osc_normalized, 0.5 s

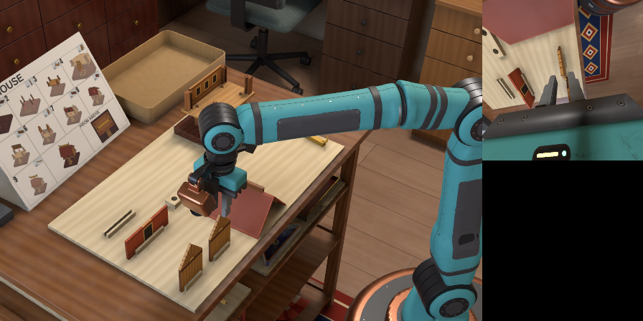R 498 420 1018, 0 0 -100, -100 0 0, 22. Base. Camera -159 1347 2116, 42 -64 -64, -83 -56 2

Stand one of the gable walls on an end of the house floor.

[0.006, 0.006, -0.135, 0.000, 0.000, 0.000, 0.59, 0.000, 0.000, 0.000]
